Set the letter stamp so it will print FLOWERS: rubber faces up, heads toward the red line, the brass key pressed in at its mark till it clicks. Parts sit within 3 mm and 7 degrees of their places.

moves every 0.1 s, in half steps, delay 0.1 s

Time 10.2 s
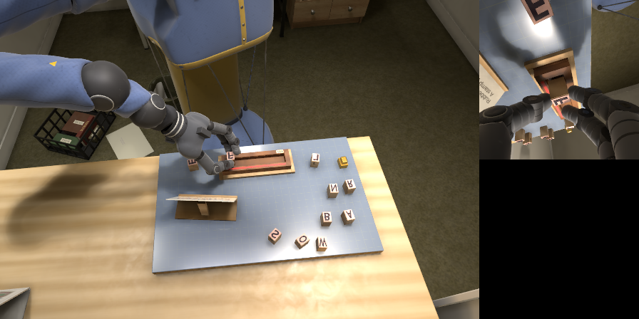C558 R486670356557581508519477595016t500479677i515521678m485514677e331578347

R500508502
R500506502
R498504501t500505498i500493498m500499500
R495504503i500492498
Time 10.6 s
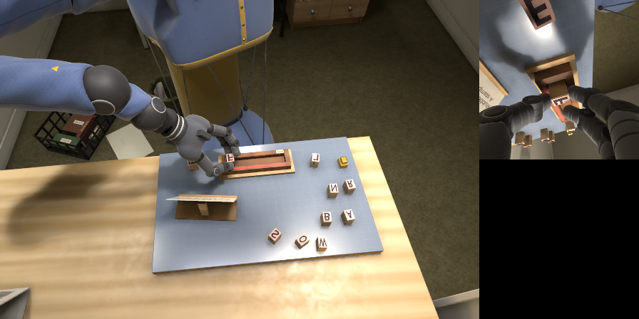C558 R486673356557581508519477595017t500479677i515521678m485516677e331579347

R497504503t500506498
R500504502t500505498
hold
hold
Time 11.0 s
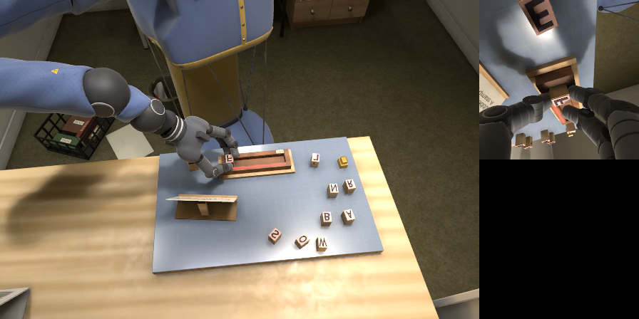C558 R485674356557581508519477595016t500480677i515521679m485515677e331580347

hold
Rt500502500i500496499
Rt500501500i500499500
Rt500499500i500501500m500502500
Rt500497500i500503500m500503500
Rt500496500i500504500m500505500
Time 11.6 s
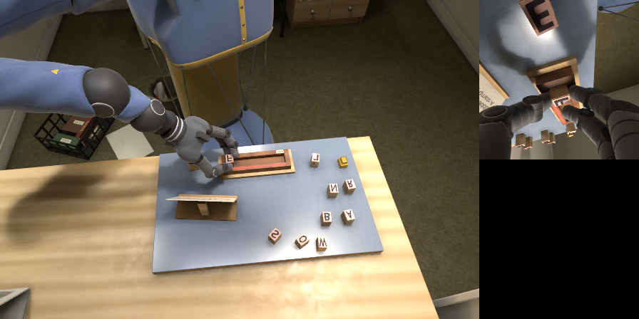C558 R485674356557581508519477595017t500479677i515523679m485515677e330580347

Rt500494500i500504499m500507500
Rt500493500i500502499m500507501
R501498502t500493500i500500499
Ri500499500
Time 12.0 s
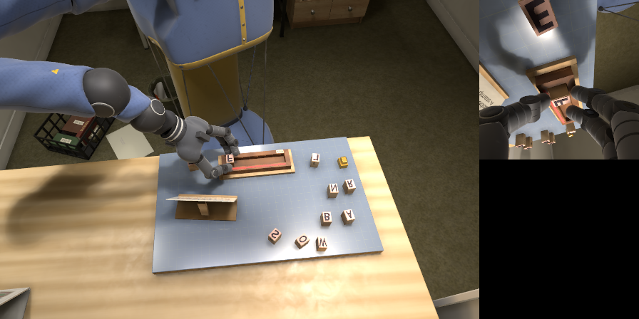C558 R485674356557581508519477595026t500476676i515526678m485522677e330580347

Rt500495501
R501488502t500495501i500503500m500504500
R501470504t500498500i500503500
R519456496500502498500t500501500
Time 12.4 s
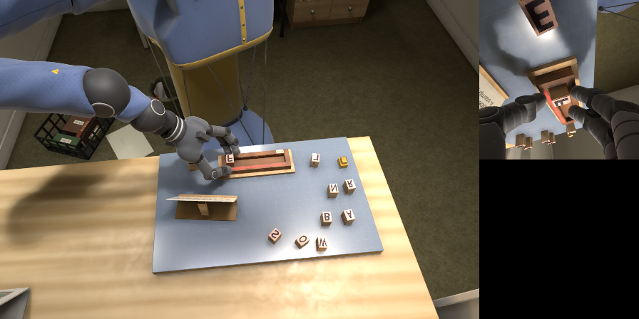C558 R485674356557581508519477595034t500470677i515526678m485525678e330580347

R553454484499506498500t500501500
R590464478499508498500t500501500m500501500e575458444
R619478483499512496500e608458427
R631488494499514494500e625472425
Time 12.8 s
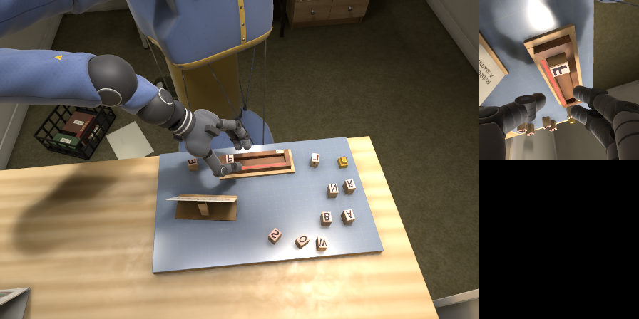C558 R493666354559581506521477595036t500470676i515529678m485528678e340573341

R633494501499516494500e630480428
R630498508498516491500e634486438
R628504514498514491500e637496444
R616512522498514491500e624504454
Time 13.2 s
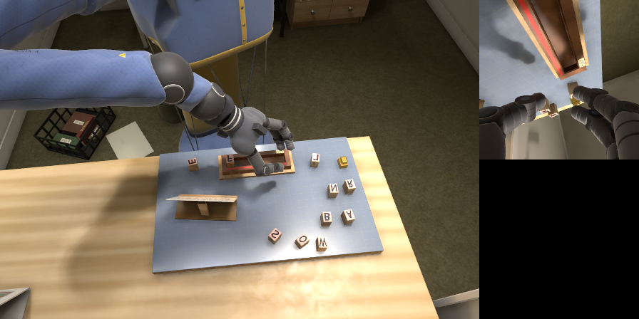C558 R523664352562579499531476592036t500470676i515529678m485529678e369567326

R592520528499512494500
R559524528499508496500
R526526519499504496500
R505522512
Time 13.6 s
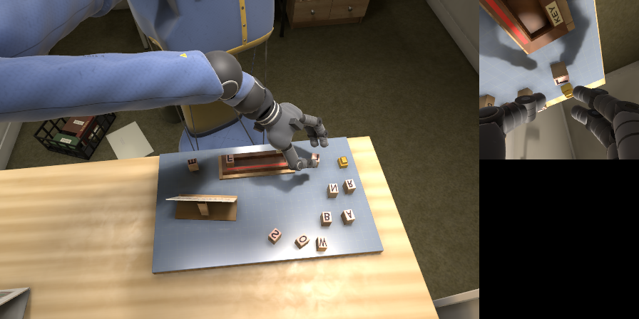C558 R543668357564576494538475589036t500470676i515529678m485529678e394567318

hold
hold
hold
R505512503
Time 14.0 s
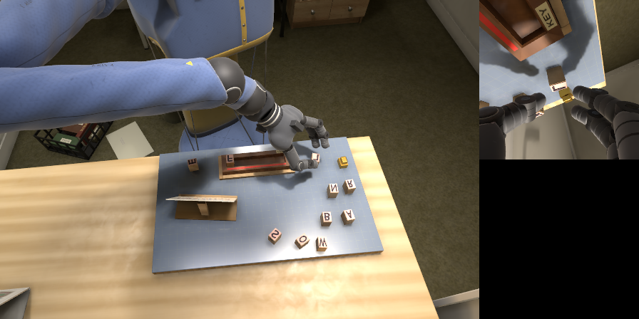C558 R544671358565575494538475589036t500470676i515529678m485529678e395571317

R508526502500502502500t500503500i500497500m500497500
R506530501t500505499i500496499m500496499e510520494
R501524504500502500500t500503500i500497500m500497500e503518497
R499512504t500504500i500495500m500496500
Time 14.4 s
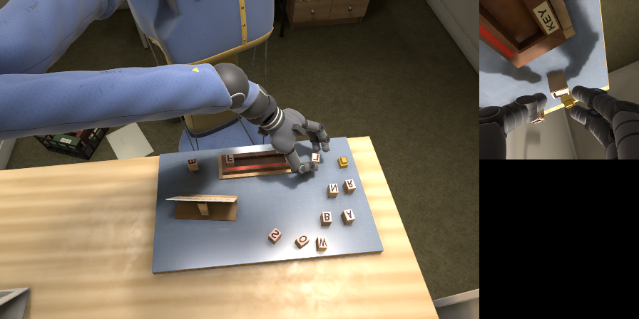C558 R545675358565576493539475589033t500471676i515527678m485527678e397573316

Rt500504500m500496500
Rt500504500i500495500m500496500
Rt500504500i500495500m500496500
Rt500504500m500496500
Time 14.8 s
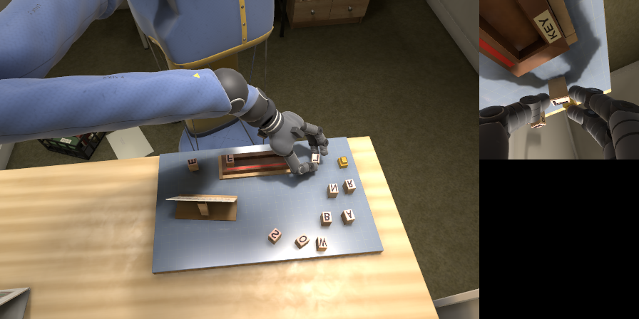C558 R544678358565576493539475589023t500477676i515522678m485522678e397574316

Rt500504498i500496498m500498499
Rt500512495i500489496m500492497
R501496502t500518492i500484493m500487495
R501480504i500484494m500489496
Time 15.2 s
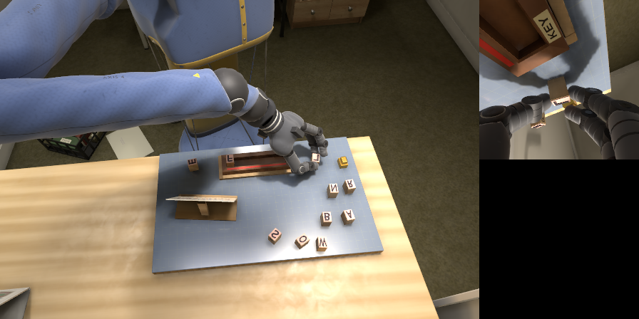C558 R544678358565576493539475589017t500480675i515521678m485517677e397574316

R501464502496496501500i500481493m500493498
R502454492476484505500t500513495
R502454482456470512500t500511496m500500501e523438508
R494460482438456520500i500483495m500501501e543424510
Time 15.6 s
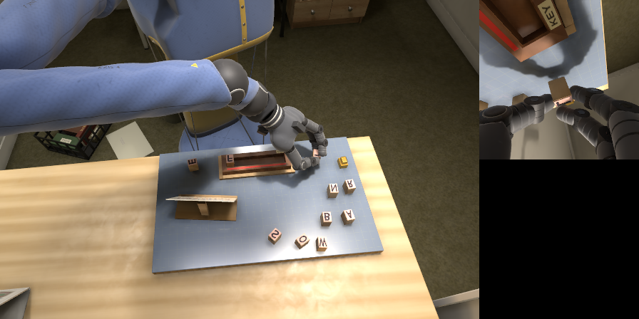C558 R544672357565576491535481592009t500483674i515523678m485507673e398570316

R482472489429448528500t500510497i500484495m500502501e549420512
R470478495428442534500t500508497i500485495e558418516
R466482498431440541500t500506498i500486495m500503501e565414520
R464484497435438546500t500505498i500487496m500504501e572412526
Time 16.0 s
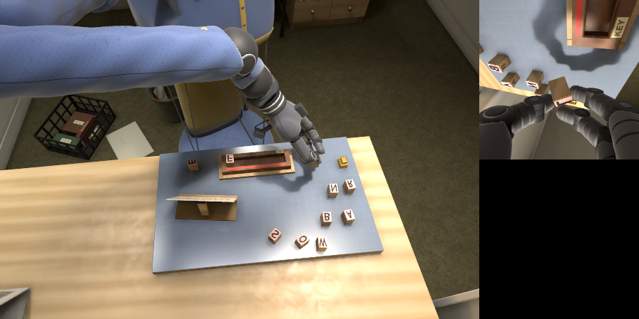C558 R541666353557579477498530595010t500483675i515523679m485508674e408553319

R463486499440438552500m500504501e577412529
R463486501449436558500t500504499i500486496e578416533
R462488503455436561500t500505498e574422534
R460490503464436563500t500507498i500486495e569430537
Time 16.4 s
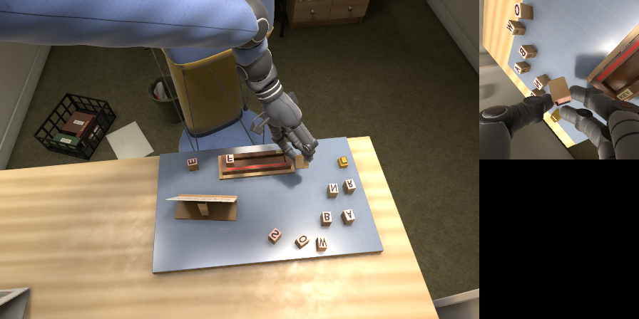C558 R532663352543583465444555562013t500482675i515522679m485512675e422535325

R460490503472434567500e569438539
R460490503479434569500e561446535
R462494503488434569500e558456532
R462494505496436569500e555464530
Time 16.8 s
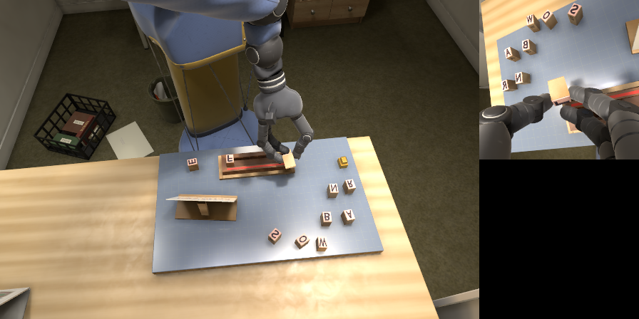C558 R523661352521590462405528514014t500481676i515521678m485512675e435521333

R462494505502436568500e555472528
R464496506511438566500e556478524
R464496506517440566500t500507497i500488496e558484522
R463498508525442566500e561492519
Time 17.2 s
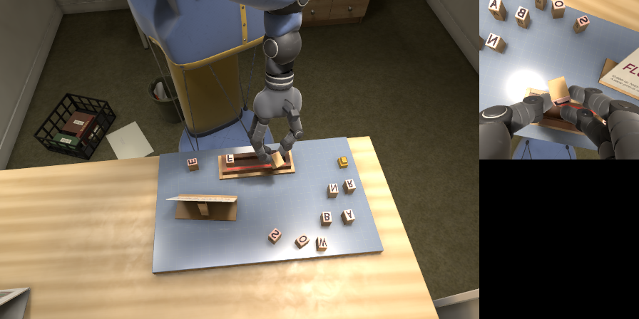C558 R515661352493594466407482468014t500481676i515521678m485512675e446514339

R463500510532444563500t500507498e567500520
R461500509537446560500e570504519
R460502511541450559500t500508497m500499500e581504523
R462506513545456554500t500508497e596490546
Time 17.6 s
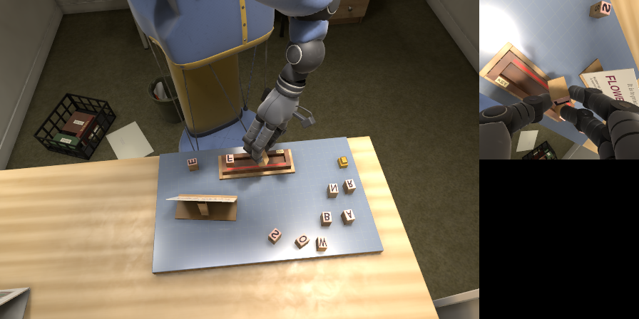C558 R507660354467591475438459433014t500480676i515521678m485512675e459513344

R461508515546462550500t500507497m500500501e596496546
R465516518538470538500t500507498e575518522
R467526519528480527500t500506498i500489496
R476532513515490514500m500501500
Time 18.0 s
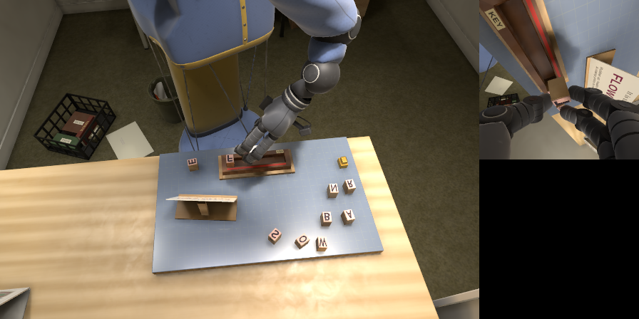C558 R497662357439579488480471407014t500481676i515521678m485512676e476512351

R492530508505498505500t500506498i500490497
R499518506t500505498
Rm500501500
R501498502
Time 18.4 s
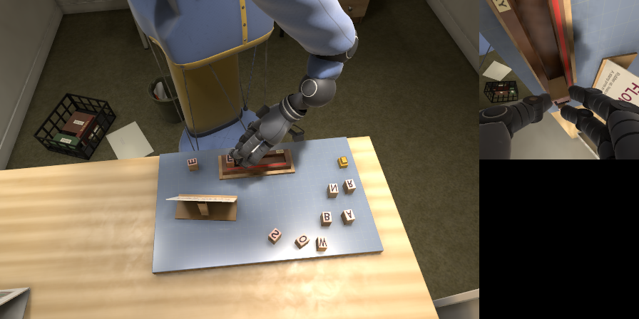C558 R494668358434575491486476404014t500480676i515521678m485513676e481518350

Rt500506498i500489496
Rt500507498m500499500
Ri500488496
R500498502
R498500501500502502500
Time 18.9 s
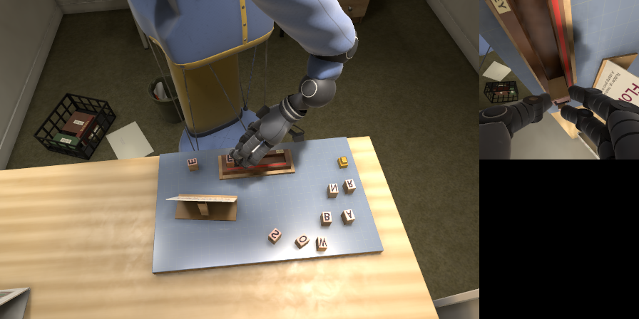C558 R494668358435575491486476404014t500480676i515521678m485513676e481518350

R494504501501504502500i500490497
R494506499t500506498m500501500
R496506499500502500500
R498506501t500505498i500490497
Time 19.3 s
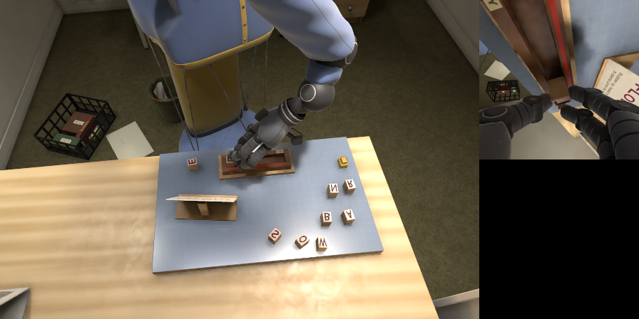C558 R492670358434575493484477404014t500480676i515521678m485513676e481519348

R499508504
R501510504
R500508502t500506498i500489496
R496506501t500507498m500499500
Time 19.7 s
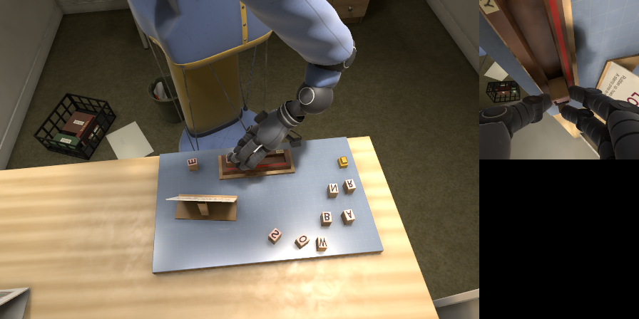C558 R492672358434575493484476404015t500480676i515521678m485514676e481521347

R495504503
R497504503
R500498502
hold
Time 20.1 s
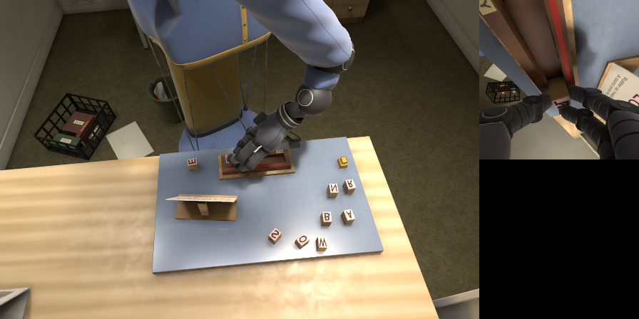C558 R492673358434575493484476404015t500480676i515521678m485513676e481522347

hold
hold
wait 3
R497498503500500502500
R497498503499500504500
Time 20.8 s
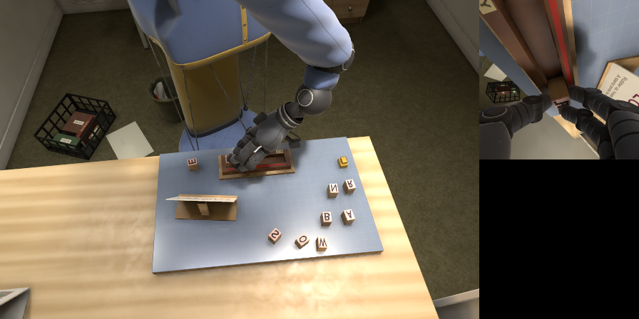C558 R492673358434575493484476404015t500480676i515521678m485513676e481522347

R497500503499502506500
R497500503499502506500t500506498i500491497m500501500
R497502503
R497506503
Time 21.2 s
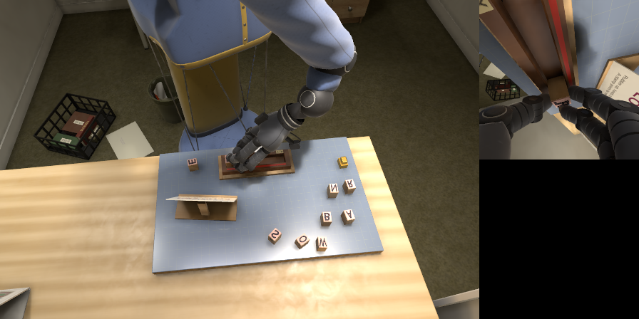C558 R491673358431572493484475404015t500480676i515521678m485513676e484523348

R497506503500500502500
R500498502500500500500t500508497i500489496m500499500
R498498501500500500500t500509497i500488496m500498500
hold
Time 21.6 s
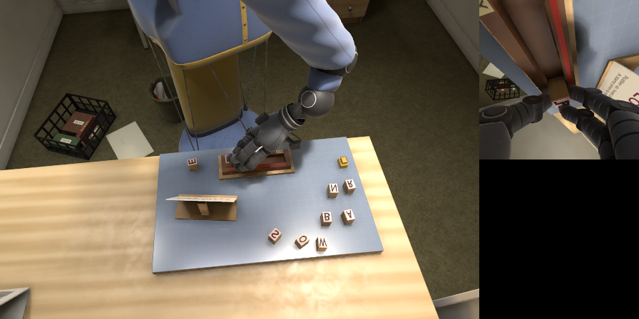C558 R492673358431572493484475405015t500480676i515521678m485513676e485523348

hold
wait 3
R497498503500500502500
R497500503501500504500e520498513
R497500503501502504500t500508497i500489497e529492523
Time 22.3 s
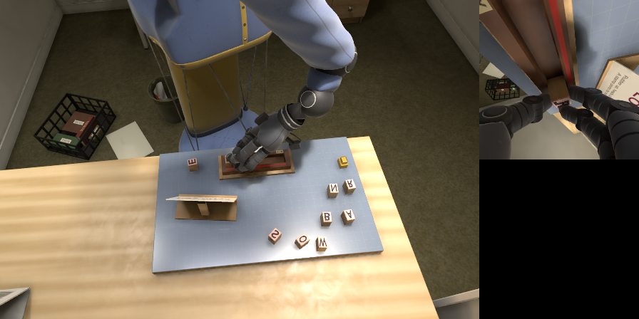C558 R491673358431572493484475405014t500480676i515521678m485513676e485523348

R499500504501502506500e531492524
Ri500490497m500501500e525498516
R498498501499502504500t500507498
R498498501501502504500
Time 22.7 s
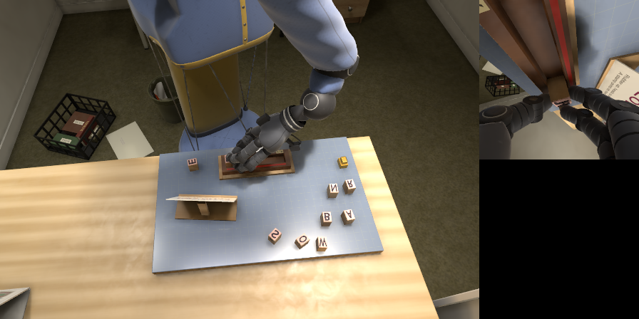C558 R491673358428569494484475405014t500480676i515521678m485513676e490521353

R498500501501502506500i500489496
R500502502
R501504504
R499504504
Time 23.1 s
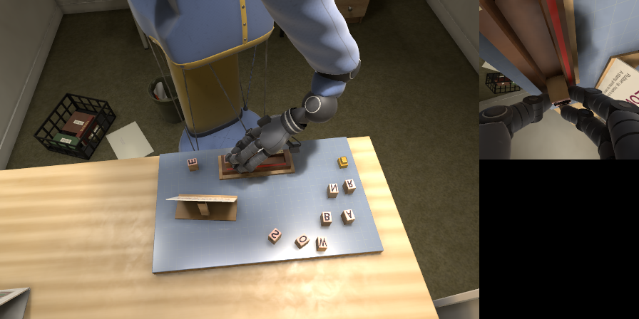C558 R491673358426567495484474405014t500480677i515521678m485513675e493523354

hold
Rt500509497i500488497m500498500
Rm500497500
R501498502500500500500i500488496
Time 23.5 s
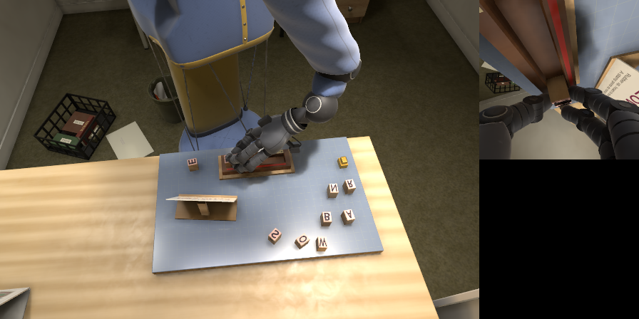C558 R491673358426567494484474405015t500480676i515521678m485514675e493523354

hold
hold
hold
hold
R501498502
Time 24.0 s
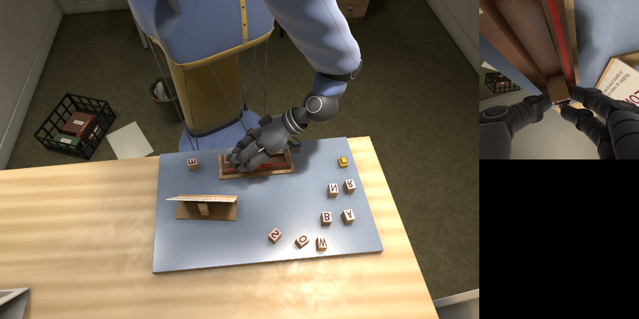C558 R491673358426566494484474405014t500480676i515521678m485513676e494523354

hold
hold
hold
hold
hold
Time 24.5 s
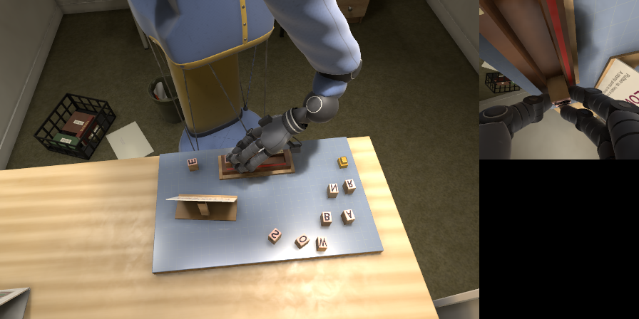C558 R491673358426567494484474405014t500480676i515521678m485513676e494523354

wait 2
Rt500507498i500490497m500499500
Rt500502499i500497499m500499500
Rt500499500i500501500m500501500
Rt500498500i500502500m500502500
Rt500497500i500503500m500504500
Rt500496500i500504500m500505501
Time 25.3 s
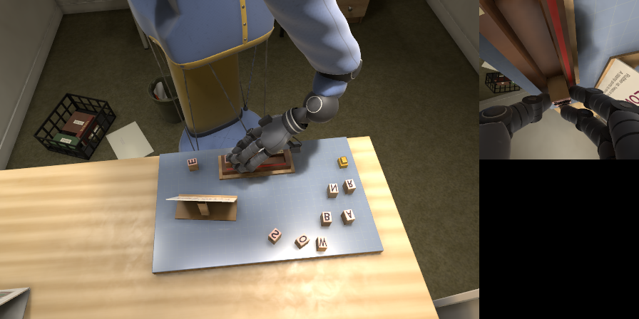C558 R491673358426567494484474405017t500479677i515523679m485513676e494523354

Rt500495500m500509502
Rt500497500i500501500
Rm500506501
Rm500504501
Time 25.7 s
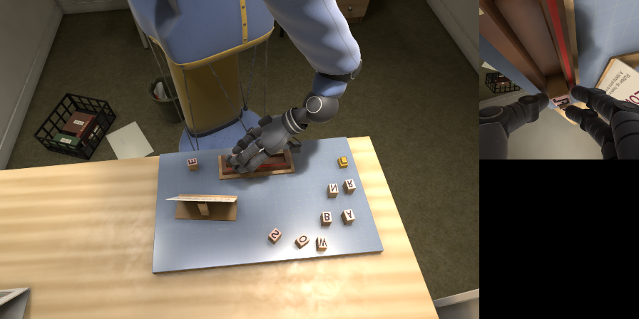C558 R491673358426567494484474405028t500474677i515526679m485521677e494523354

R501494502t500497500i500502500m500506501
R500484502t500496500
R498470501499500498500m500503500
R504454491490498491500
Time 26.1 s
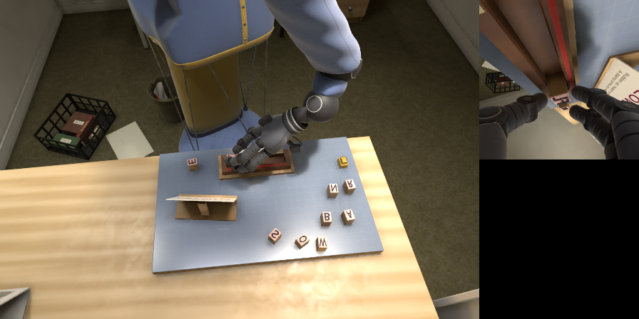C558 R491672358426567494484474405033t500471677i515527679m485527678e493522354

R515444479478496482500
R529452464466494471500
R536468453457492463500
R542482444454490458500e458458513
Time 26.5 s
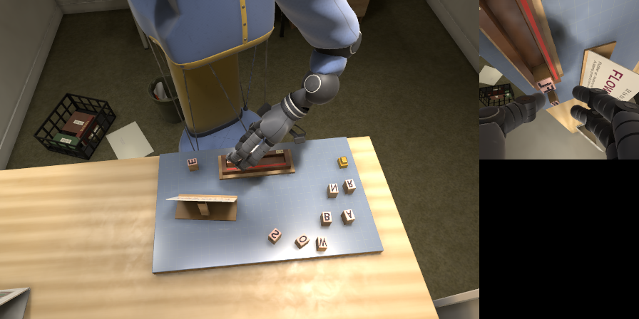C558 R494663353435574482482463409036t500470677i515528679m485528678e484510357

R545488439455492454500e461468507
R548494436458492451500
R547498433463492448500
R548502429467494447500
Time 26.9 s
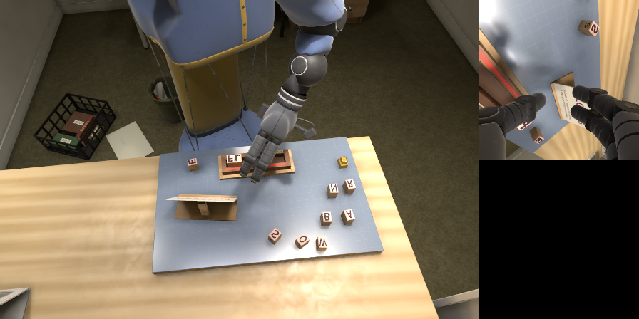C558 R504661339462581455472444422036t500470677i515528679m485528678e476503359

R551504426472496444500e434514457
R554508422481496442500e413526442
R554512420487494441500e390540428
R552516422495494443500e368558417
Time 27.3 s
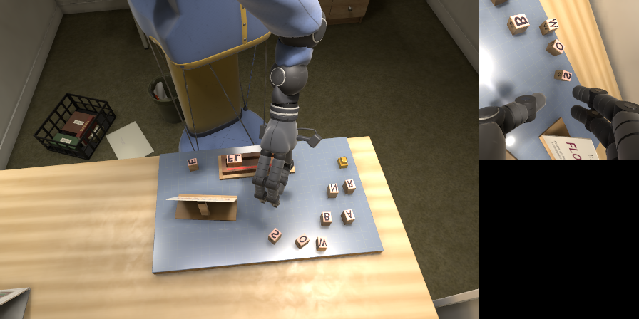C558 R516662323494580440452445432036t500470677i515528679m485528678e462505351

R547520425503494445500e355572418
R540522436507496454500e358576425
R531524448509496463500
R520526470506496477500e404584444
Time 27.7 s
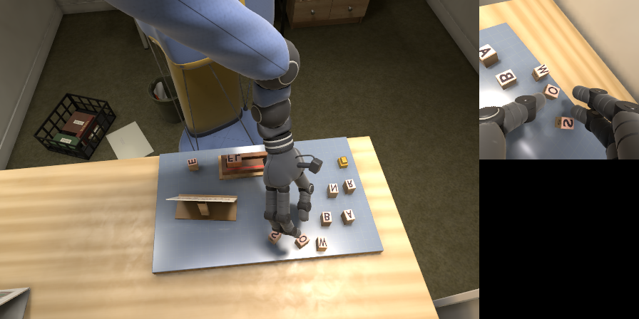C558 R527666307524577441437466430036t500470677i515528679m485528678e437517336

R509526490e435578454
R504520501e462556468
Re479530485
R500498502500500498500
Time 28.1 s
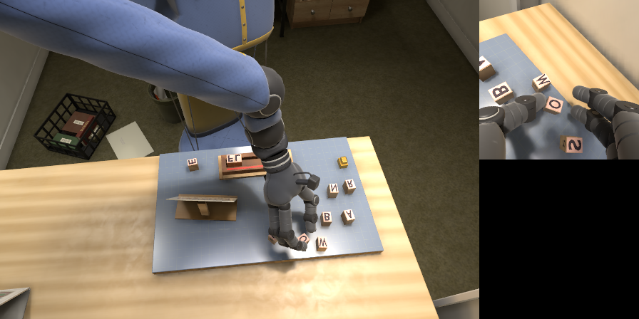C558 R530672303533576444435475428036t500470677i515528679m485528678e425530327

hold
R501498502
R510506502498500500500
R516514502498502500500e508534483
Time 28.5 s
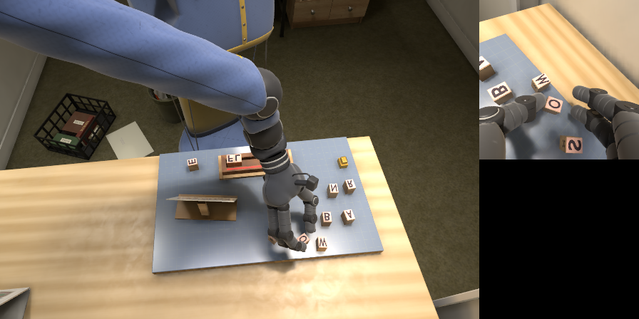C558 R529672303533576444435476428036t500470677i515528679m485528678e423531327

R514520503e499544479
R504520501t500504500i500495500m500496500e489548479
R500510502t500511500i500493500m500490500
Rt500506500i500493499m500495500
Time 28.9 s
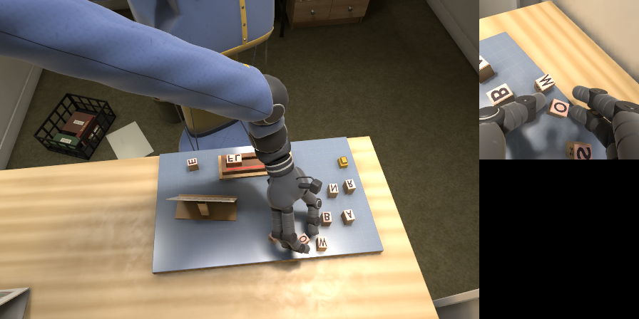C558 R532676303533575443434475429034t500470677i515527679m485527678e424538324

Rt500506500i500493500m500494500
Rt500504499i500496499m500497499
Rt500511496i500492497m500492497
R501496502t500516493i500489495m500487495
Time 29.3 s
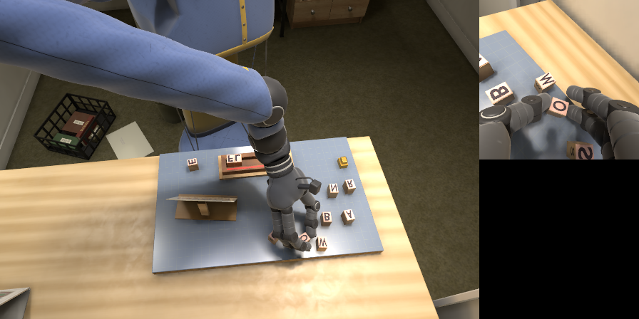C558 R532676303533575443434475429020t500478677i515520678m485521679e424539323

R501480502t500513495i500492497e479512495
R499462504i500495499m500485495
R489452522503518497500t500509497i500499500
R481448545506538493500t500508497i500501500m500487496
